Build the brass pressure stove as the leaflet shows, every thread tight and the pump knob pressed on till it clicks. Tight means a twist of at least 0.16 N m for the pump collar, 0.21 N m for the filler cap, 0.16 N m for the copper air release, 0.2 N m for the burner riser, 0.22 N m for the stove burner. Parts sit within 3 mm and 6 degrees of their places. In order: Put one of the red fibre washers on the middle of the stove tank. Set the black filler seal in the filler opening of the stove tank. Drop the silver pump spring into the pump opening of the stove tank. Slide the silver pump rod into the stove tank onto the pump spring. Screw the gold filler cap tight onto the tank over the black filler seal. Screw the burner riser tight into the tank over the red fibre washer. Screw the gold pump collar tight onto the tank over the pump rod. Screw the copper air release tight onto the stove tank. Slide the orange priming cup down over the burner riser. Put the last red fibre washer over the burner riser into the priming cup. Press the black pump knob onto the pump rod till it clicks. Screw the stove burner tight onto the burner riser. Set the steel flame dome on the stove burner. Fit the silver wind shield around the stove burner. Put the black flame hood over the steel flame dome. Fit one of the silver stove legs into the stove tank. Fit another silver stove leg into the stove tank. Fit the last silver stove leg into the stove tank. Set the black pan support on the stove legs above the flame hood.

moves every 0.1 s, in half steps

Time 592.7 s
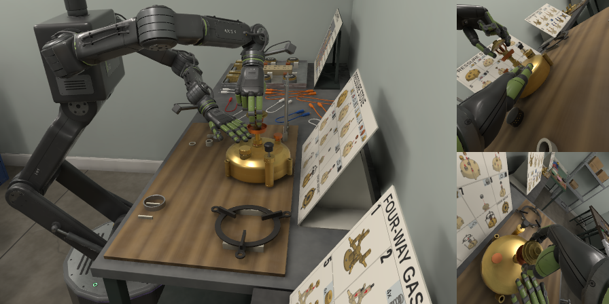C528 R517609501500600499492499400054t516512624i524582625m506579625r490542558l478540552e456542485 L493645526523591467448540575030t555396574i527356596m504346601r482356597l460377585e453605635

R499500501500402500500t499499500r500499506l501500504e455476433 Lr500503503
R499498501500402500500l501500502 Li500501502r500502502
R499498501500402500500r500500504l500500502
R500498500500402500500e443502428 Li500501501m501528522
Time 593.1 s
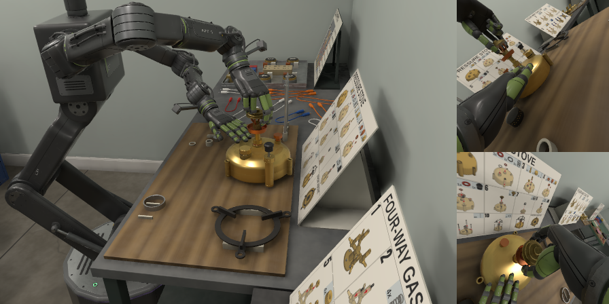C528 R516609501500600499561499421056t515511624i524582625m506582625r490540564l478540557e446539470 L493645526523591467448541575030t555396574i527356597m504346601r482356597l460377585e453605635

R499500499501402501500r500500502l500500502 Lr500501502
R499500499501402501500
R500498500503402500500r500500501l501500501e446524444
R500498500501408499500
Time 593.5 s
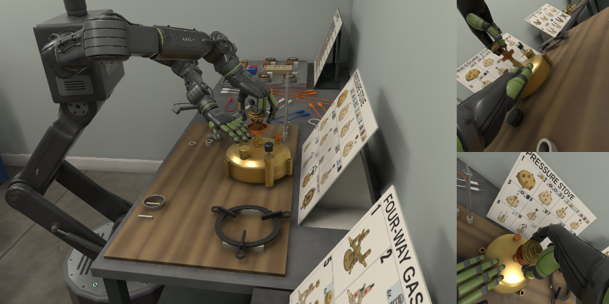C528 R515609501500600499598500483056t515511624i524582625m506582625r490540566l478540559e434543456 L493645526523591467448541575029t555396574i527357597m504346601r482356597l460377585e453605635

R501498499501420499500 Li500501502
R501500501503426500500l500499501 Lm502528522
R501498501503428500500 Lr501501502
R503498500500430500500e504546493 Li501500500
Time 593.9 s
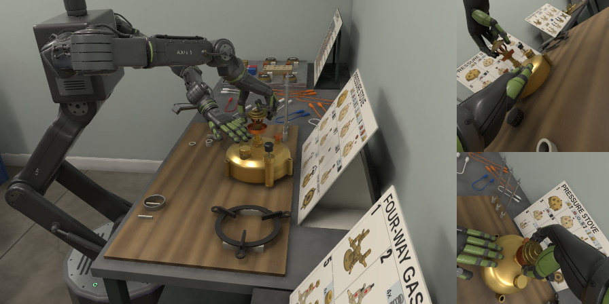C528 R515609501501600500592499539056t515511624i524582625m506582625r490540566l479539560e430548452 L493645526523591467448541575030t555396574i527356597m504346602r482355598l460377585e453605635

R503500500500428500500e513564498
R500502497500420500500e525566508 Lr500500501
R499500499500416500500 Lr500501502
R500498503501442499500 Lr500503503
